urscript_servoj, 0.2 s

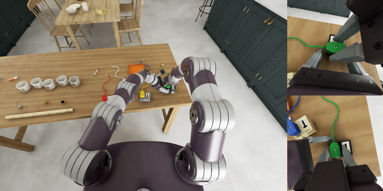R joints 1 39 33 72 10 14 -15, 596 -188 54, 38 4 -92, 8 -100 0, 45. L joints -21 84 9 32 -118 -50 -105, 597 -174 23, 6 -75 -66, -100 -8 0, 76. Torso joints 701. Camera 16 -1 765, 56 0 -83, 0 -100 0
servoj([0.0153, 0.6869, 0.5812, 1.2481, 0.1773, 0.2370, -0.2619]) # right
rq_move(134) # right
servoj([-0.3581, 1.4670, 0.1531, 0.5582, -2.0571, -0.8772, -1.8356]) # left
rq_move(49) # left
set_torso([0.701])

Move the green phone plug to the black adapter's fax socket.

servoj([0.0144, 0.6855, 0.5798, 1.2488, 0.1762, 0.2402, -0.2597]) # right
rq_move(202) # right
servoj([-0.3605, 1.4632, 0.1566, 0.5620, -2.0533, -0.8683, -1.8324]) # left
rq_move(136) # left
